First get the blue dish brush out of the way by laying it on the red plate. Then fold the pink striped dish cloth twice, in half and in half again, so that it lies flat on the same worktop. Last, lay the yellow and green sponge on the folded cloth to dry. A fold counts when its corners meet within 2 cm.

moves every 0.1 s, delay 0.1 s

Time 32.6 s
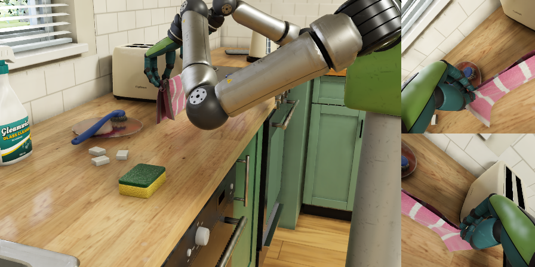C518 R491560601500600500408500538000t514537624i522549625m505549625r488547622l473549610e590542618 L471563552500600500592500462000t516456624i521442625m504447626r487450621l473448610e502560470

hold
hold
hold
hold
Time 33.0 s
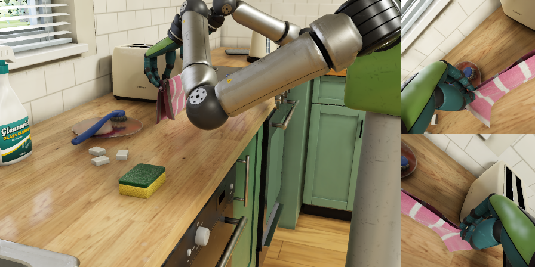C518 R491560601500600500408500538000t514537624i522549625m505549625r488547622l473549610e590542618 L471563552500600500592500462000t516456624i521442625m504447626r487450621l473448610e502560470

hold
hold
hold
hold
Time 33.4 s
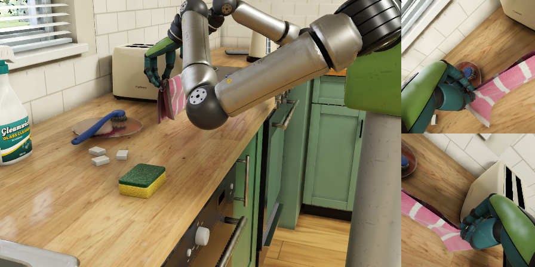C518 R491560601500600500408500538000t514537624i522549625m505549625r488547622l473549610e590542618 L471563552500600500592500462000t516456624i521442625m504447626r487450621l473448610e502560470

hold
hold
hold
hold
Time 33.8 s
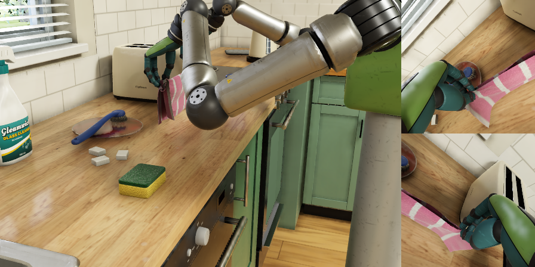C518 R491560601500600500408500538000t514537624i522549625m505549625r488547622l473549610e590542618 L471563552500600500592500462000t516456624i521442625m504447626r487450621l473448610e502560470

hold
hold
hold
hold
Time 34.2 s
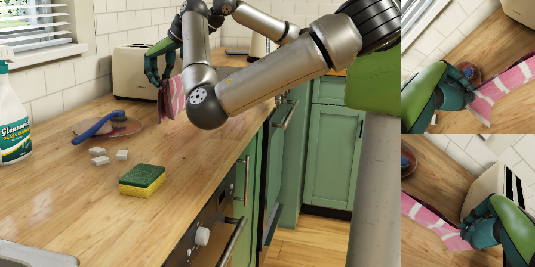C518 R491560601500600500408500538000t514537624i522549625m505549625r488547622l473549610e590542618 L471563552500600500592500462000t516456624i521442625m504447626r487450621l473448610e502560470

hold
hold
hold
hold
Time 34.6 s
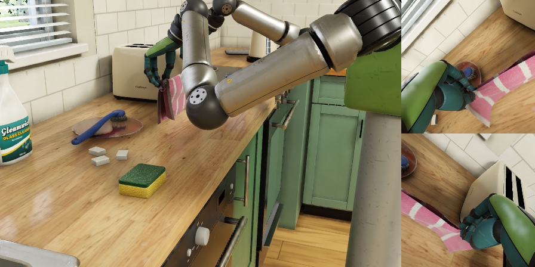C518 R491560601500600500408500538000t514537624i522549625m505549625r488547622l473549610e590542618 L471563552500600500592500462000t516456624i521442625m504447626r487450621l473448610e502560470

hold
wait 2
R503503499 L503503499
R507507497 L506506498
R514512494 L512511495e503506491
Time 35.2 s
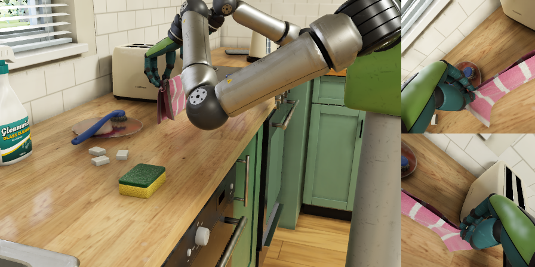C518 R492561601500600500408500538000t514537624i522549625m505549625r488547622l473549610e591544619 L472563552500600500592500462000t516456624i521442625m504447626r487450621l473448610e502561470

R519517492501500501500 L517515493501500501500
R525520490501500503500 L522519491501500502500
R527522489501500504500 L526520490501500504500
R529523489501500504500 L528521489502500505500
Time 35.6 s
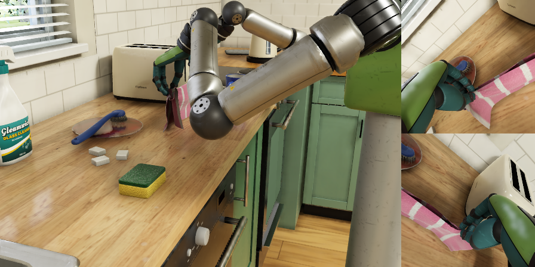C518 R501568597497600501408496538000t514537624i522549625m505549625r488547622l473549610e600551621 L480570549497600501592503462000t516456624i521442625m504447626r487450621l473448610e506567463

R529522488502500504500 L527521489502500504500
R529523488502500504500 L528521489502500504500
R528523489501500504500 L527520489501500504500
R529523488501500505500e531513504 L528521489501500505500
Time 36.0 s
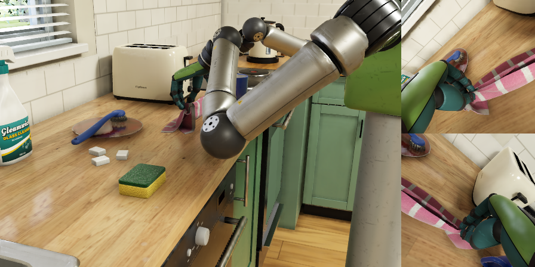C518 R515580591489599504408488538000t514537624i522549625m505549625r488547622l473549610e613559623 L493580543489599505592512462000t516456624i521442625m504447626r487450621l473448610e512574455

R529522489502500505500 L527521490502500505500
R529523489502499504500 L528521489502500504500e513510482
R529522488501500503500 L528519489501500503500
R527517489501500502500 L525514490501500502500
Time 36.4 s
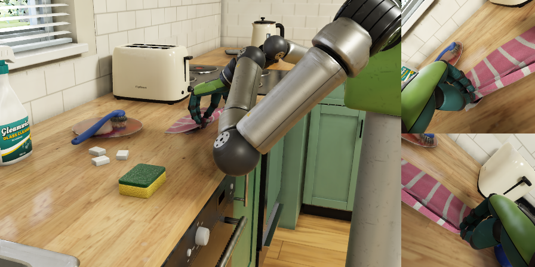C518 R525588587483598507409482537000t514537624i522549625m505549625r488547622l473549610e626564623 L503588539483598507591519463000t516456624i521442625m504447626r487450621l473448610e517579448

R525512490 L523510491
R519507492 L517506493
R512504496 L511504496
R506502498 L505502498
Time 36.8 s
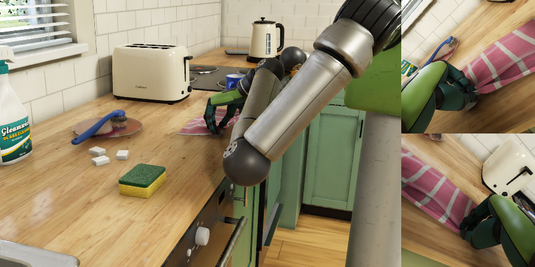C518 R535592583482598508409480537000t514537624i522549625m505549625r488547622l473549610e633566623 L512592535481598508591520463000t516456624i521442625m504447626r487450621l473448610e521582445

hold
R500501500
hold
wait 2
R500496500 L500496500
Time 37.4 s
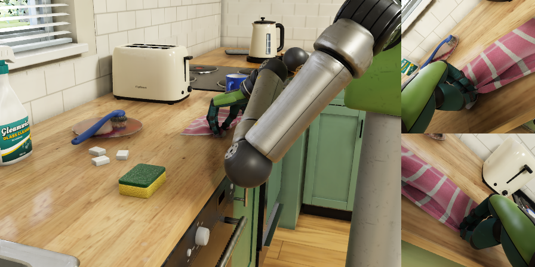C518 R536593583482598508409480537000t514537624i522549625m505549625r488547622l473549610e633566622 L512592535482598508591520463000t516456624i521442625m504447626r487450621l473448610e521582445

R501490500 L501490499
R502480499 L501480499
R502472499e491489506 L502472499e490494515
R502474499499500499500 L502475499499500499500
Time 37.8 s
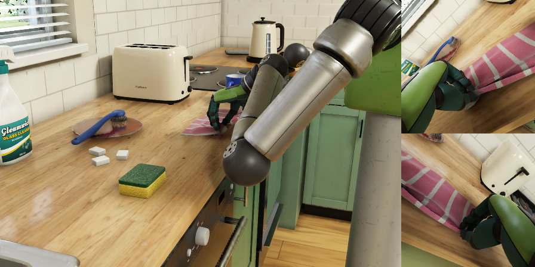C518 R536587582482598508409480537000t514537624i522549625m505549625r488547622l473549610e631564624 L513586535482598508591520463000t516456624i521442625m504447626r487450621l473448610e519580449

R502480500499500497500 L503482500499501498500e482485512
R502484499499500496500 L504485501499501497500e464463507
R502484499499500496500 L503485500498500496500e448438505
R503480499497500494500 L503483496497499493500e451430505
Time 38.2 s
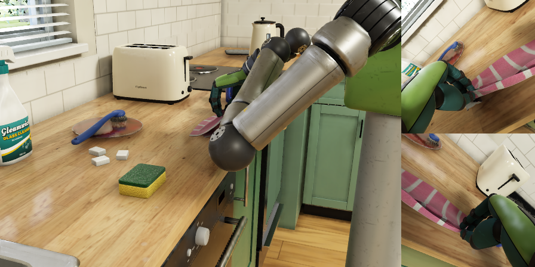C518 R537578582486599506409485538000t514537624i522549625m505549625r488547622l473549610e626560626 L515578535485599507591517462000t516456624i521442625m504447626r487450621l473448610e505565453

R504473499495500489500 L505478494495499488500e464436506
R504469499495500486500 L509475494494499485500e476449508
R505469498495500485500e470478503 L510473495494499484500e484459508
R505474498495500487500e477475505 L509477496495500487500e490471506
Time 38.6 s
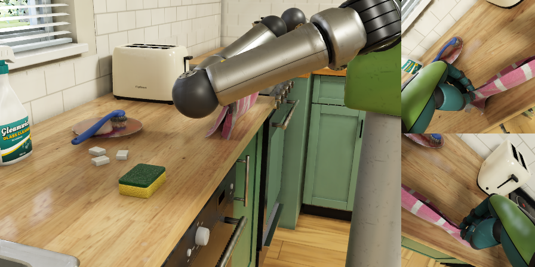C518 R540566581502600499408502538000t514537624i522549625m505549625r488547622l473549610e615553627 L519568533501600500593499462000t516456624i521442625m504447626r487450621l473448610e493542456

R504482499496500491500e486478505 L507484498496500490500e494482504
R502491499498500495500e493486503 L504491499497500494500e497490503
R500496500
hold
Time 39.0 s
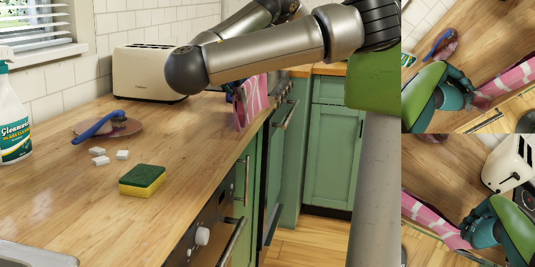C518 R542560580514599494409515538000t514537624i522549625m505549625r488547622l473549610e611546629 L521562531514599494592485463000t516456624i521442625m504447626r487450621l473448610e491537458

R500500500
hold
hold
hold
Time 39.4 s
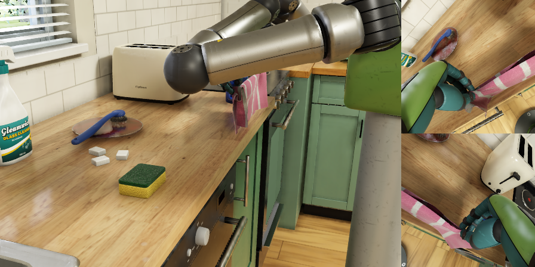C518 R541559580513599494409515538000t514537624i522549625m505549625r488547622l473549610e611546629 L521562531514599494591485462000t516456624i521442625m504447626r487450621l473448610e491537458

hold
hold
hold
hold
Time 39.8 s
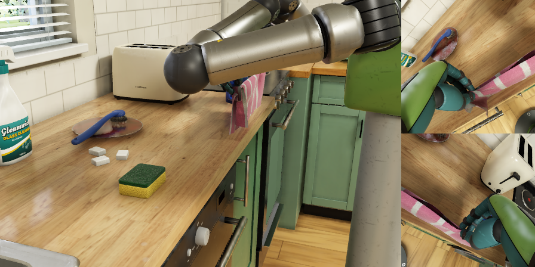C518 R541559580513599494409515538000t514537624i522549625m505549625r488547622l473549610e611546629 L521562531514599494591485462000t516456624i521442625m504447626r487450621l473448610e491537458

hold
hold
hold
hold
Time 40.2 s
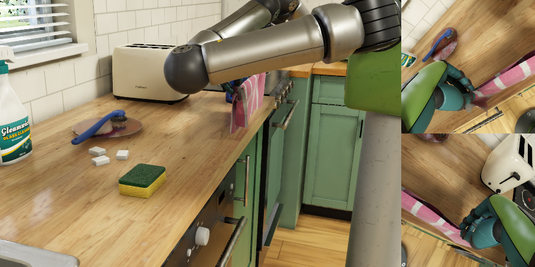C518 R541559580513599494409515538000t514537624i522549625m505549625r488547622l473549610e611546629 L521562531514599494591485462000t516456624i521442625m504447626r487450621l473448610e491537458

hold
hold
hold
hold
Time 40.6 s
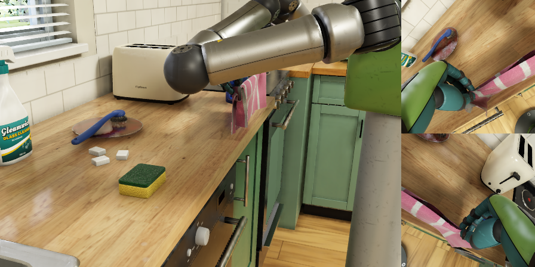C518 R541559580513599494409515538000t514537624i522549625m505549625r488547622l473549610e611546629 L521562531514599494591485462000t516456624i521442625m504447626r487450621l473448610e491537458

hold
hold
hold
hold
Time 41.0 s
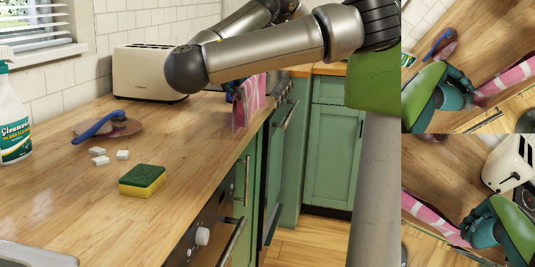C518 R541559580513599494409515538000t514537624i522549625m505549625r488547622l473549610e611546629 L521562531514599494591485462000t516456624i521442625m504447626r487450621l473448610e491537458

hold
hold
hold
hold
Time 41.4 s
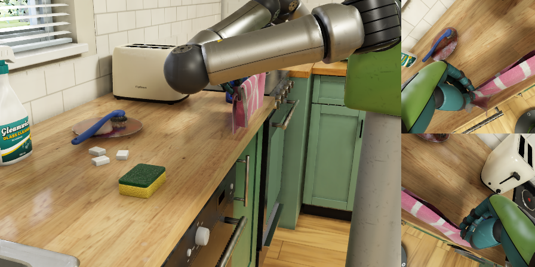C518 R541559580513599494409515538000t514537624i522549625m505549625r488547622l473549610e611546629 L521562531514599494591485462000t516456624i521442625m504447626r487450621l473448610e491537458

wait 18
R497504501 L498504501e500498497
R494509502e503496503 L494508502e499495493
R487515505e503493504 L488514504e499493490
R481519508e500498501 L483518506e498490488
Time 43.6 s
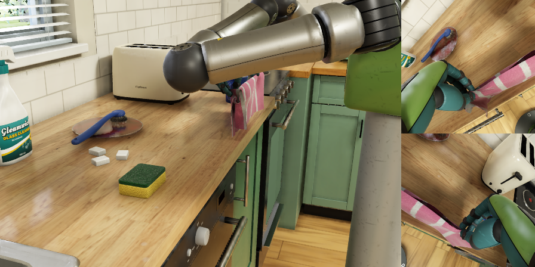C518 R538563581513599494409515538000t514537624i522549625m505549625r488547622l473549610e612545629 L519566532514599494591485462000t516456624i521442625m504447626r487450621l473448610e491535455

R475520510 L477518509e498490489
R470518512 L472517511e500496491
R469519512 L471517511e501502493
R470520512 L472517511501500500500e502505495
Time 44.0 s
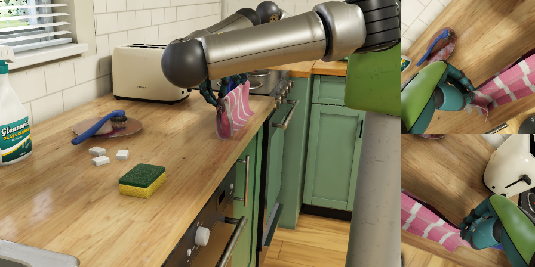C518 R526571586514599494409515538000t514537624i522549625m505549625r488547622l473549610e609547627 L508573537514599494591485462000t516456624i521442625m504447626r487450621l473448610e491533452

R471521511 L472518511e502506497
R471521511e489511490 L472519511e501506499
R471521511e488512488 L472520510
R471521512 L473519511e503511503
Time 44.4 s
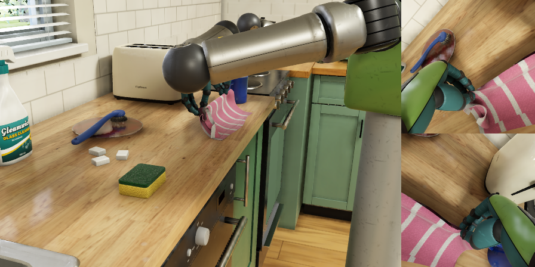C518 R514581591514599494409515538000t514537624i522549625m505549625r488547622l473549610e604551623 L496582542514599494591485462000t516456624i521442625m504447626r487450621l473448610e491536451

R471522512 L473519511
R471521511 L473519510
R472518511 L474516510
R473514511 L476513510
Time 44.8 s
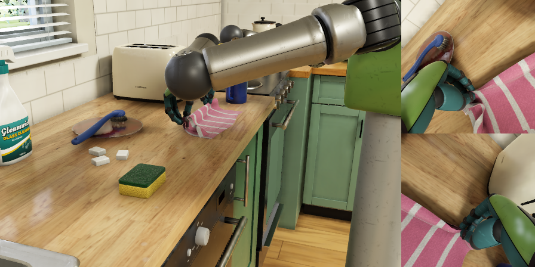C518 R502590597514599494409515538000t514537624i522549625m505549625r488547622l473549610e597552619 L484590547514599494591484462000t516456624i521442625m504447626r487450621l473448610e492540454

R480509508 L481508507
R487505505 L488504504
R494502502 L495501502
hold
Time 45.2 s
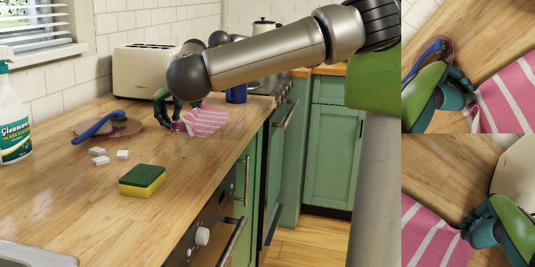C518 R495593599514599494409515538000t514537624i522549625m505549625r488547622l473549610e593552616 L479592549514599494591485462000t516456624i521442625m504447626r487450621l473448610e493541456

R500500500 L500500500
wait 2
Rt502514495i498493497m500500499r499504500l499504500 Lt501487494i500507497m500504497r500497501l499497500
Rt501502499i499506500m499509500r500506499l497511501 Lt500501499i500501499m500497499r500492501l499492500
Rt501493500i500514500m500513500r499519502l499518501 Lt499511500i500497500m500492499r500489500l500490500
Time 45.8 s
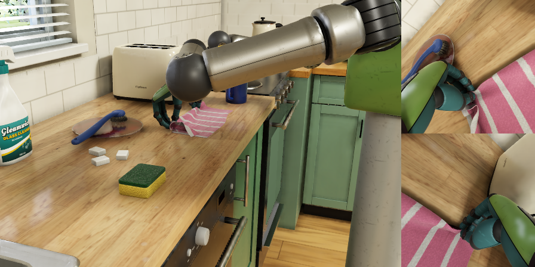C518 R495593599514599494409515538000t514537624i521550625m504550625r487549622l473551610e593552616 L479592549514599494591485462000t516456624i521442625m504447626r487449622l472447610e493541456

Rt501491501i500517501m500514501r500515501l500513500 Lt499513501m500492500
Ri500511500m500508501r501509499l501506499 Lt499511501i500497501r500495500l500495500
Ri500503500r501502498l501502499 Lt500504501
Rr500501499
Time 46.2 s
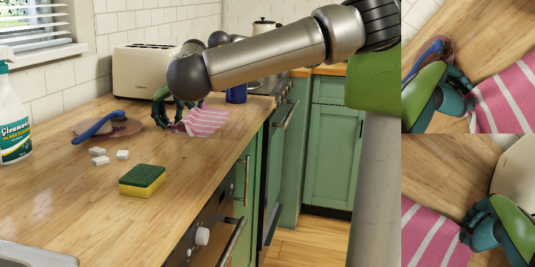C518 R495593599514599494409515538020t515529624i521565626m504564625r488564621l472566610e593552616 L478592549514599494591485462015t515468624i521439626m504439625r487439622l472437610e493541456

Rt500499500i500500499m500501500r500502500l500502500 L500499500t500502500i500498500m500497500r500497500l500497500
R496500502500500501500i500501500 L500495500t500508500i500492500m500492500r500492500l500492500
R492499503501500502500i500501500 L499489501
R488496505502500503500 L499484500t500505500
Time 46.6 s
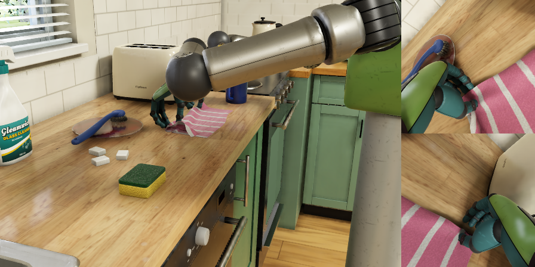C518 R493593600512599495408513538021t515529624i521566625m504565626r488566621l472568610e592552615 L478590549514599495591485462027t515474625i521432626m504432625r487432622l472430610e492540456

R487493505502500503500 L501482499500499501500
R490483504 L502486497500493502500
R497476501500499501500 L504493496500487502500
R510480497500494502500 L507497495500484503500e499499506
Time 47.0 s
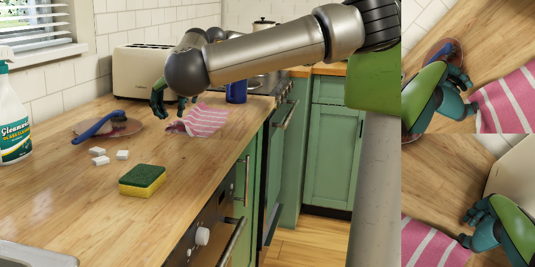C518 R490586602509599496408510538022t515529624i521566625m504565626r488566621l472568610e590549615 L479584548512599496595487472030t515475624i521431626m504431625r487431622l472429610e492538457

R521489494500489503500 L508498494500483504500
R528497492500486503500e528503518 L509499493499483504500
R531501491500484503500 L508500493499483503500
R533502490500483503500 L509499493500483503500
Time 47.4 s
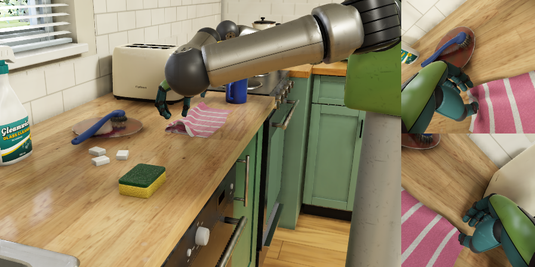C518 R500583598505600498402505519022t515529624i521566625m504565626r488566621l472568610e601550622 L482583545508600498600492497030t515475624i521431626m504431625r487431622l472429610e492539460

R533502490500484503500 L509499493500483504500
R531502491500485502500 L508500493500483504500e500498511
R528502492500486502500 L508500494499483503500e498491512
R522501494500489502500 L507499494499484503500e497489511
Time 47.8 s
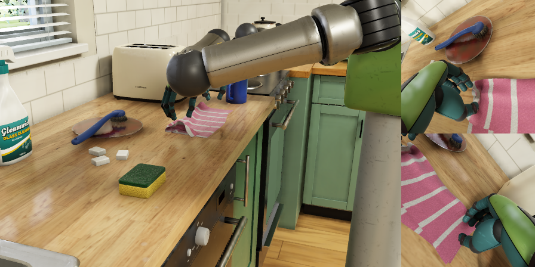C518 R513584594501600500400501496022t515529624i521566625m504565626r488566621l472568610e615552627 L486583542502600500597498523030t515475624i521431626m504431625r487431622l472429610e492539464

R514501496500493501500 L507499495500486503500e498490510
R506500498 L504499496500492502500e499494506
R501500499500499500500 Le500498502
R500500500 L500500500
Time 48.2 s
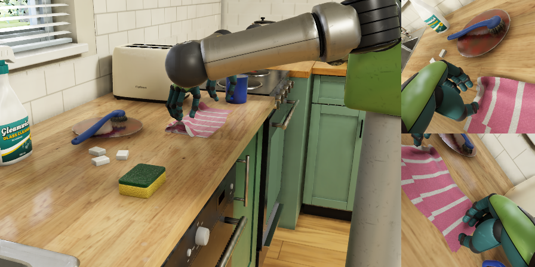C518 R517584593500600500401500489022t515529624i521566625m504565626r488566621l472568610e618552628 L488583541499600500594501535030t515475624i521431626m504431625r487431622l472429610e492536466

hold
L500501500500499499500t500502500i500498500m500498500r500497500l500497500
R500504500 L501503500500498500500e500499502
R500508500 L501506499500496500500e499497503
R500514500 L502510498500494500500e499495504
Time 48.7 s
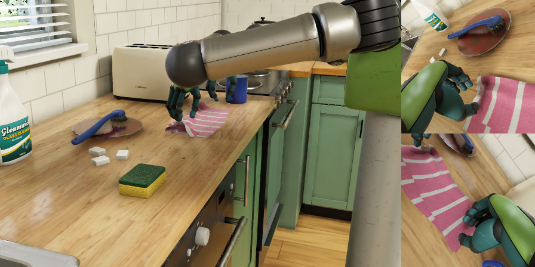C518 R517585593500600500401500489022t515529624i521566625m504565626r488566621l472568610e619553628 L488584541499600500593501537033t515477624i521429626m504429625r487428622l472426610e491536467

R499517500 L503514497500493500500e499495505
R500516500 L502515498500495500500e499493505
R500511500 L500514500e499492504
R500508500 L500511500e499493503
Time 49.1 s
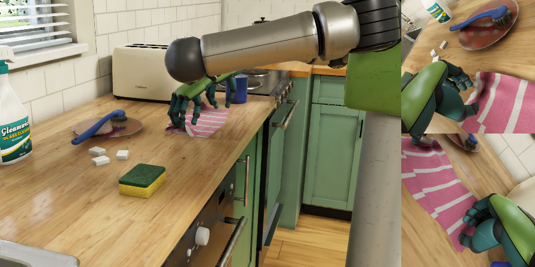C518 R517592593500600500401500489022t515529624i521566625m504565626r488566621l472568610e619555627 L489589540499600500590500544034t515477624i521429626m504429625r487428622l472426610e491533469

R500506500 L500508500e499495502
R500503500 Le499497501
R500501500 L500501499
hold
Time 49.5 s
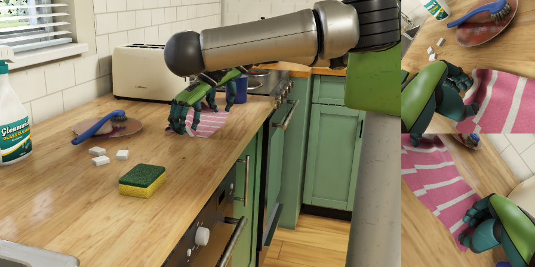C518 R517594593500600500401500489022t515529624i521566625m504565625r488566621l472568610e620556627 L489592540500600500590500544034t515477624i521429626m504429625r487428622l472426610e491531469

Rt500499500 Lt500496500i500504500m500503500r500503500l500502500
Lt500494500i500506500m500505500r500506500l500504500
Li500506500m500505500l500504500
Lt500495500i500506500m500505500r500506500l500505500
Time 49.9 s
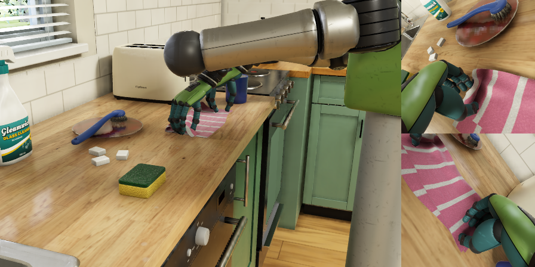C518 R517594593500600500401500489022t515529624i521566625m504565625r488566621l472568610e620556627 L489592540500600500590500544025t515473625i521433626m504432625r487432622l472429610e491531469

Lt500496500i500506500m500505500r500506500l500506500
Lt500496500i500506500m500505500r500506500l500506500
Rt500499501 Lt500495500i500506500m500505500r501506500l500506500
Lt500495500i500506500m500505500r501506500l500506500
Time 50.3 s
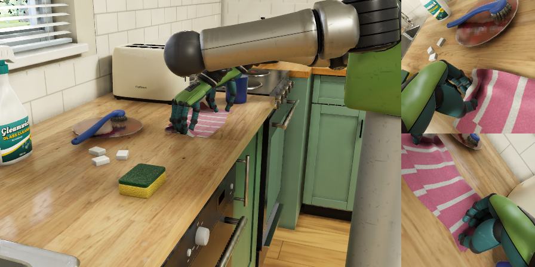C518 R517594593500600500401500489022t515529624i521566625m504565625r488566621l472568610e620556627 L489592540500600500590500544014t515468625i521440626m504438625r487439622l472435610e491531469

Lt500495500i500507500m500505500r500506500l500507500
Lt500495500i500507500m500505500r500506500l500507499
Lt500495500i500507499m500505500r500506500l500507499
Lt500495500i500507498m500505500r500506500l500506500
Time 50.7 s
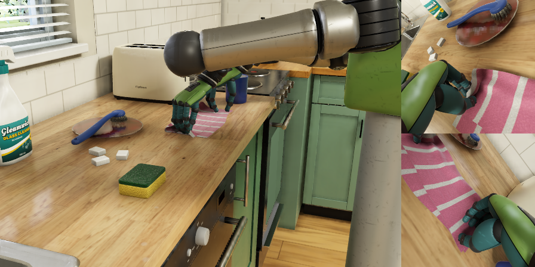C518 R517594593500600500401500489021t515529625i521566625m504565625r488566621l472568610e620556627 L489592540500600500590500544001t515462625i521448626m504444626r488446622l472444609e491531469

Lt500494500m500506500r500506499l501505500
Rt501498500 Lt500492499m500506499l501504500
Lt500495498i500502499m500502499
Lt501487495i499507497m500504497
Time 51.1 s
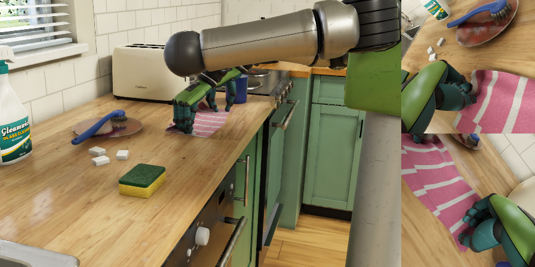C518 R517594593500600500401500489022t515529625i521566625m504565625r488566621l472568610e620556627 L489592540500600500590500544000t515462626i521449626m504448627r488453621l473450609e491531469

Lt502479492i498512496m500506497
Rt500498500 Lt503473489i498515494m501507496
hold
hold
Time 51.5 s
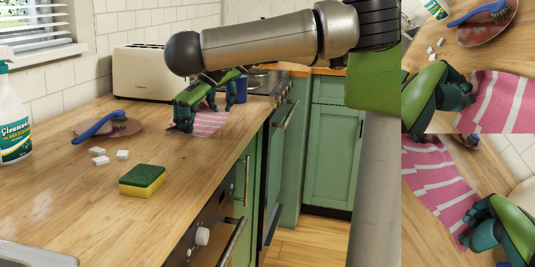C518 R517594593500600500401500489022t515528624i521566625m504565625r488566621l472568610e620556627 L489592540500600500590500544000t514460625i521449626m504449626r488453621l473451609e491531469

hold
R500501500 L501499497500497500500
R500502500t500499500 L502499494500494500500e499494501
L505499492500492500500e498489502
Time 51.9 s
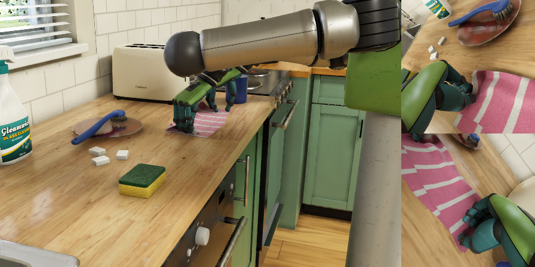C518 R517594593500600500401500489022t515528624i521566625m504565625r488566621l472568610e620556627 L489592538500600500588500548000t515460625i521449626m505449626r488453621l473451609e491531469

L507498491500490500500e498488503
L510499491500489500500e499489505
L511500493500490500500e499490507
Rm500501500 L510501495499492500500e500492506
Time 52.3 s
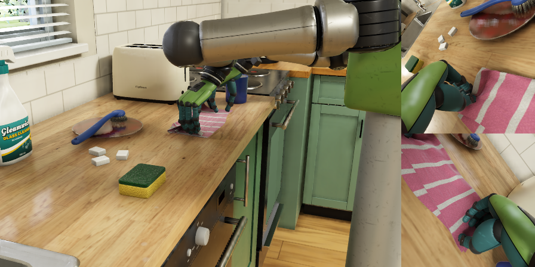C518 R517594593500600500401500489022t515528624i521566625m504565625r488566621l472568610e620556627 L493592535499600500580500561000t515460625i522449626m505449626r488453621l473451609e490526471

Rt500499501 L507501496499494500500e500494505
Le500497502
L501500499500499499500
hold
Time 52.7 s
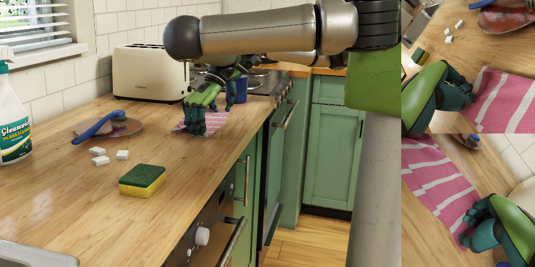C518 R517594593500600500401500489022t515528625i521566625m504566625r488566621l472568610e620556627 L495592534500600500576500565000t515460625i522449626m505449626r488453621l473451609e490524472

hold
Lt503475490i498514494
Lt502482493i499508497m499503498r500496501l499497500
Lt501496497i500495500m499496499r500491500l499491501
Lt500506499i500490500m499491500r500487501l499489501
Lt500508500i500488500m500491500r500492500l500489500
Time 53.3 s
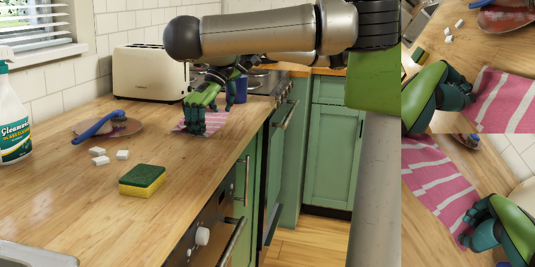C518 R517594593500600500401500489022t515528625i521566625m504566625r488566621l472568610e620556627 L495592534500600500576500565000t515460624i521447626m504446625r488447621l472445610e490524472

Rt500499500 Lt500509500i500492499m500493500r500493500l500495499
Lt500504500i500497499m500498500l501496499
Li500501500l500498500
Lt500503500i500498500m500497500r500496500l500495500
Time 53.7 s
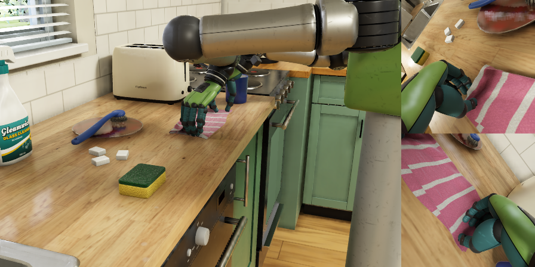C518 R517594593500600500401500489022t515528624i521566625m504566625r488566621l472568610e620556627 L495592534500600500576500565015t515468624i521438625m504438625r488438621l473436609e490524472

L496500497t500504500i500496500m500495500r500495500l500495500e499495498
L493500494e498490495
L490498491t500502500l500498500e498487492
L489495491e498487491
